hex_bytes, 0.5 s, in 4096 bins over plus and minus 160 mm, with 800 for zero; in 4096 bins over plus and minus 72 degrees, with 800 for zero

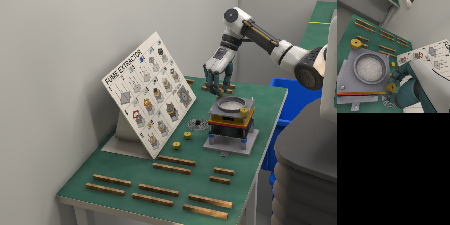R 128 738 1396, 0 100 0, -74 0 -67, 17, tips 15 30 124, 24 62 125, 6 63 125, -10 40 64, -21 39 57. Base. Camera 893, -3 50 86, 100 6 0

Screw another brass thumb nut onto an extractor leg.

7F78128017FC803DB1F938037F37FA8008008008017EB7F18017FF7CC80080F7DB800800800
